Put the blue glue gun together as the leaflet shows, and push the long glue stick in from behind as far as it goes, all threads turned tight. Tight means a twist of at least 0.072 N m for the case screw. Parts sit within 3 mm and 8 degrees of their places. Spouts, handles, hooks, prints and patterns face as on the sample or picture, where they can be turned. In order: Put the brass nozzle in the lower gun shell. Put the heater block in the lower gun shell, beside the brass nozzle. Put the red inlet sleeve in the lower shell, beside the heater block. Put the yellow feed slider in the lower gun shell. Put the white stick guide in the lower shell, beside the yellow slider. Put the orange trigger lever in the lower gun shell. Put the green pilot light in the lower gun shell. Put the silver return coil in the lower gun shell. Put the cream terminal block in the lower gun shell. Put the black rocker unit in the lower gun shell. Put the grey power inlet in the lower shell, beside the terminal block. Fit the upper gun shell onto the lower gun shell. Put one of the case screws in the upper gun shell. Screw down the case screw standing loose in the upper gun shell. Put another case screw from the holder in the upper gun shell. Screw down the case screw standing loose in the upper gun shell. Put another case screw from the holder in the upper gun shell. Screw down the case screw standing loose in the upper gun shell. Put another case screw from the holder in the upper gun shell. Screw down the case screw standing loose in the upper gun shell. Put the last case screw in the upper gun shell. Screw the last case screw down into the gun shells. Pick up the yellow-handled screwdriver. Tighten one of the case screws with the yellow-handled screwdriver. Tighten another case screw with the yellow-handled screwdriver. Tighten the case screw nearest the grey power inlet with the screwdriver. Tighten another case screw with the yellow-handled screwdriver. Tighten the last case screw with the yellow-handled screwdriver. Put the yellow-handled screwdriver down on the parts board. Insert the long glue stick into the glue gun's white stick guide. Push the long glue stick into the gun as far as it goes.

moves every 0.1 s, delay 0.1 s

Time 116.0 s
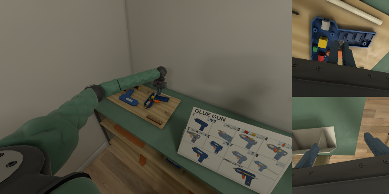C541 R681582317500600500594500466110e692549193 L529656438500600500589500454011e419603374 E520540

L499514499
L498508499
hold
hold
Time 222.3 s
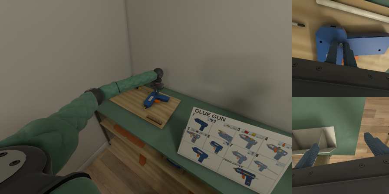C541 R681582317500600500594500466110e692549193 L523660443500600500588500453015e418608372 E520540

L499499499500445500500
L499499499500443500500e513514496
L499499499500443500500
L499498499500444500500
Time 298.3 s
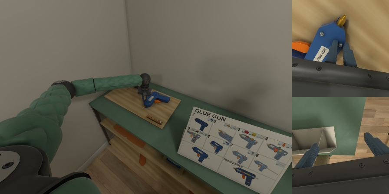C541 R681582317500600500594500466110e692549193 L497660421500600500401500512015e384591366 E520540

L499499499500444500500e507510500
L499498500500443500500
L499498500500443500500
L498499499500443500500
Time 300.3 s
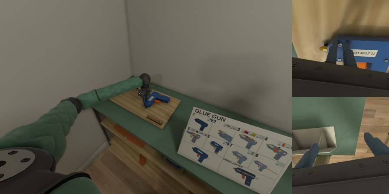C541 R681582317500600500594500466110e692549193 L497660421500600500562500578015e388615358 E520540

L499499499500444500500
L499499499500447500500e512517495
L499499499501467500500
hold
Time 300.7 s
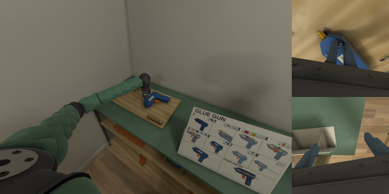C541 R681582317500600500594500466110e692549193 L497660421500600500485501599015e390622355 E520540

L499500499500498500500
hold
L499499500500504500492
L499499500500524500500
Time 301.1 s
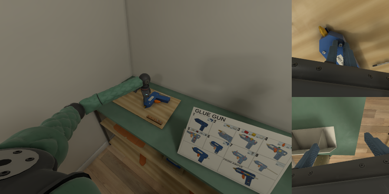C541 R681582317500600500594500466110e692549193 L497660421500600500474500597015e391623355 E520540

L499499499500544500500
L498499499500555500500e498483510
L498499499500557500500
L499499500500557500497
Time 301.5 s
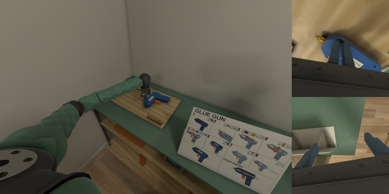C541 R681582318500600500594500466110e692549193 L497660421500600500528500596008e389618357 E520540

L499499500500556500500
L499499500500557500500e501485508
L499499499500555500500
L499499499500555499500
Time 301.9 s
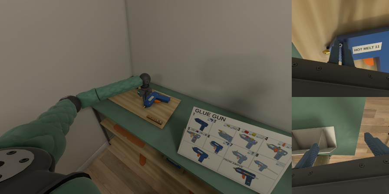C541 R681582318500600500594500466110e692549193 L497660422500600500590500543007e387611360 E520540

L499499499499556500500
L499499499500557500500e503487507
L499499499500557500500
L498499499500557500500
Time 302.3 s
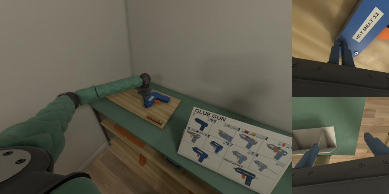C541 R681582317500600500594500466110e692549193 L497660421500600500593500463007e386606362 E520540

L499499499500557500500
L499499500500556500500
L499499500500556500500e504489507
L499499500500557500500
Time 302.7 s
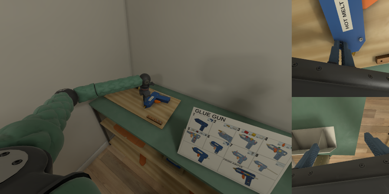C541 R681582317500600500594500466110e692549193 L497660421500600500535500406007e385601363 E520540

L499499499500556500500
L499499499500557500500
L499499499500556500500
L498499499500557500500e505492505
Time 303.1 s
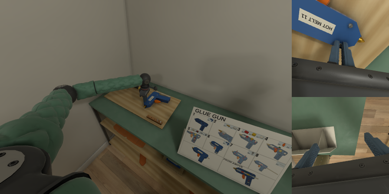C541 R681582318500600500594500466110e692549193 L497660421500600500454500411007e384596365 E520540

L498499499500557500500
L499499500500556500500
L499499500500556500500e506491506
L499499500500557500500
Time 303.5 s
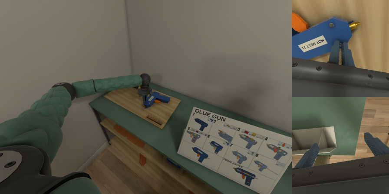C541 R681582317500600500594500466110e692549193 L497660421500600500404500474007e384593366 E520540

L499499499500557500500
L499499499500556500500
L499499499500548500507
L499499499500509500500
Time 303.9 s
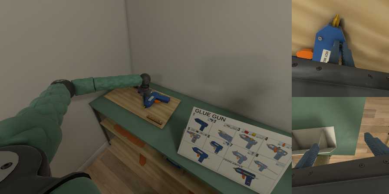C541 R681582317500600500594500466110e692549193 L497660421500600500417499555007e384589367 E520540

L499499499500469500500e507505502
L499499499500448499500
L499499500500443499500
L498499499500442500500e506510500
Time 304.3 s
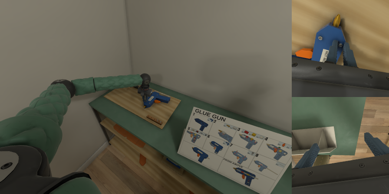C541 R681582317500600500594500466110e692549193 L497660421500600500406500534014e384590366 E520540

L499498499500444500500
L499499499500444500500
L499499500500444500500
L499499500500443500500e507510500
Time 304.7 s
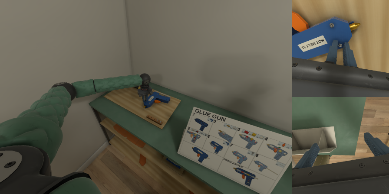C541 R681582317500600500594500466110e692549193 L497660421500600500412500453014e384594365 E520540

L499499500500444500500
L499498499500443500500
L499499499500444500500e506511499
L498499500500444500500
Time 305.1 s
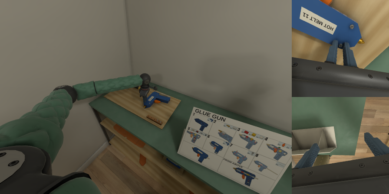C541 R681582317500600500594500466110e692549193 L497660421500600500477500403014e384598364 E520540

L498499500500444500500
L499499499500443500500
L500499499500445500500e507511499
L499499499500444500500
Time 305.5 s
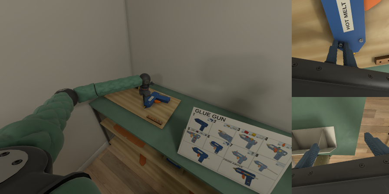C541 R681582317500600500594500466110e692549193 L497660421500600500557500418014e385603363 E520540

L499498500500443500500
L499499499500445500500
L499499499500444500500e508513498
L499499499500443500500
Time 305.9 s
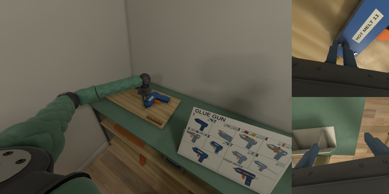C541 R681582317500600500594500466110e692549193 L497660421500600499599500486014e386608361 E520540

L499499500501444500500
L499499499500444500500
L499499499500444500500e509515497
L499499499500444500500
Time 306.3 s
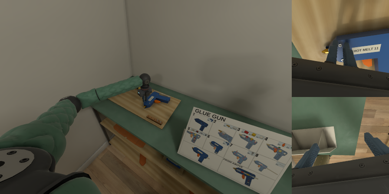C541 R681582317500600500594500466110e692549193 L497660421500600500577500564014e387613359 E520540

L498499500500444500500
L499499500500444500500e511516496
L499499499500449500500
L499499499501466500500
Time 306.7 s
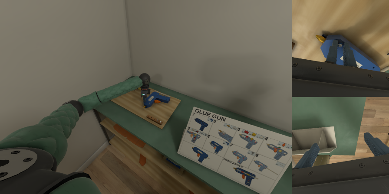C541 R681582317500600500594500466110e692549193 L497660421500600499504501600014e389620356 E520540

hold
hold
hold
L499499500500523500492
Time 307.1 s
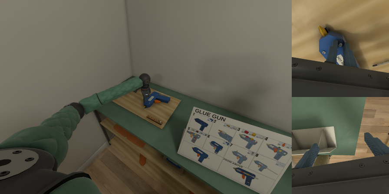C541 R681582317500600500594500466110e692549193 L497660421500600500475500597014e390622355 E520540

L499499500500546500500
L498498500500555500500e499483510
L499498499500557500500
L499498499500557500500
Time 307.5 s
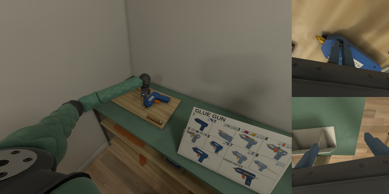C541 R681582317500600500594500466110e692549193 L497660422500600500527500596008e389618357 E520540

L499498499500556500497e501486508
L499498500500556500500
L499498499500556500500
L499498499500555500500
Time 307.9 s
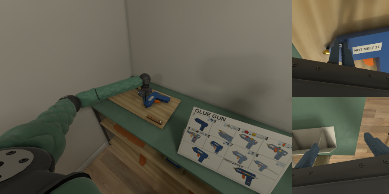C541 R681582317500600500594500466110e692549193 L497660421500600500590500543008e387611360 E520540

L499498499499556500500e503487507
L499498500499557500500
L498498500500556500500
L499498499500557499500
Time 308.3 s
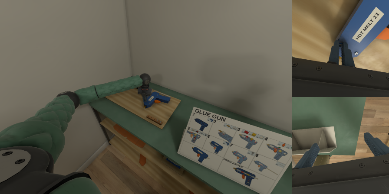C541 R681582317500600500594500466110e692549193 L497660421500600500593500463008e386606362 E520540

L499498499500557500500e504489507
L499498499500556500500
L499498500500556500500
L499498500500557500500
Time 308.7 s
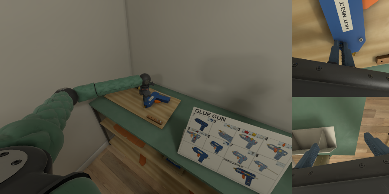C541 R681582317500600500594500466110e692549193 L497660421500600500535500406008e385600363 E520540

L498498499500557500500e504490506
L498499499500556500500
L499499500500557499500
L499499499500556500500
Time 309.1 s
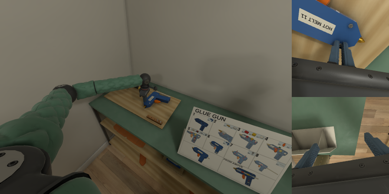C541 R681582317500600500594500466110e692549193 L497660421499600500454500411008e384596365 E520540

L499499499500557500500e505491505
L499499499500556500500
L499499500500557500500
L499499500500556500500
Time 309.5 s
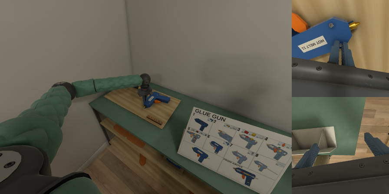C541 R681582317500600500594500466110e692549193 L497661421500600500403500475008e384592366 E520540

L499499499500556500500e505493505
L499499499500556500500
L499499499500549500507
L499499499500510500500
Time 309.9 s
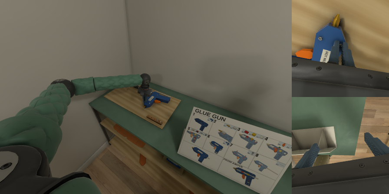C541 R681582317500600500594500466110e692549193 L497660421500600500416499554008e384588367 E520540

L499499499500469500500
L499499500500448499500e505508500
L499498500500444499500
L498498500500443500500
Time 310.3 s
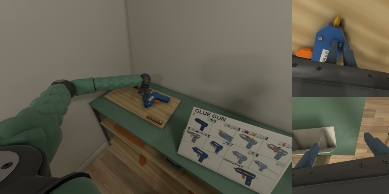C541 R681582317500600500594500466110e692549193 L497660421500600500406500533015e384590366 E520540

L499499499500444500500
L499499499500444500500e506509500
L499498499500443500500
L499499499500444500500
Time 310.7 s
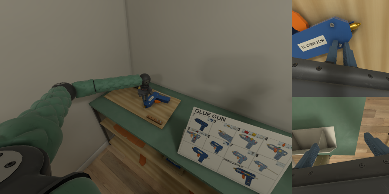C541 R681582317500600500594500466110e692549193 L497660421500600500412500452015e384593365 E520540

L499500499500444500500
L499499500500443500500e507510500
L498499500500444500500
L499498500500444500500
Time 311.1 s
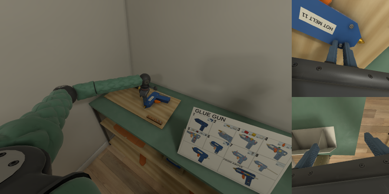C541 R681582317500600500594500466110e692549193 L497660421500600500477500403015e384598364 E520540

L499498499500444500500
L499499499500443500500e507511499
L499499499500444500500
L499499499500444500500
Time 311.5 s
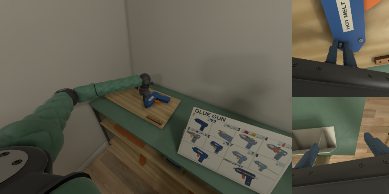C541 R681582317500600500594500466110e692549193 L497660421500600500557500418015e385602363 E520540

L499500499500445500500
L499499500500445500500e508513499
L499499500500444500500
L498499499500444500500
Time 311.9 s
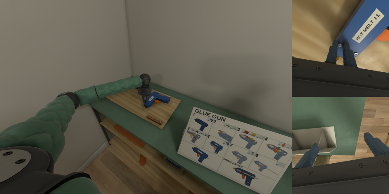C541 R681582317500600500594500466110e692549193 L497660421500600500599500486015e386607361 E520540

L499499499500443500500e508514497
L499498499500443500500
L499499499500443500500
L499499500501443500500
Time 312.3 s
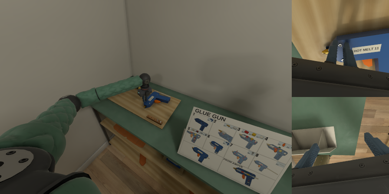C541 R681582317500600500594500466110e692549193 L497660421500600499577500564015e387612359 E520540

L499499500500444500500e510515496
L499499500500443500500
L499499499500448500500
L499499498500467500500
